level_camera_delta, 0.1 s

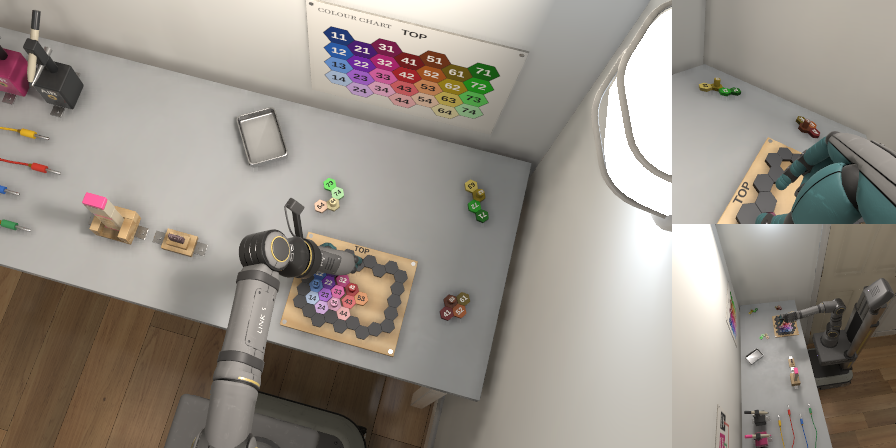R 11 1269 350, 10 91 39, 93 5 -37, 15, tips 12 20 104, 12 59 105, 6 37 62. Base. Camera 2144, 0 95 30, 100 0 0

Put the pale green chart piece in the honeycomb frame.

R489501552507472494501t500501500i500500500m500500500 B500500500
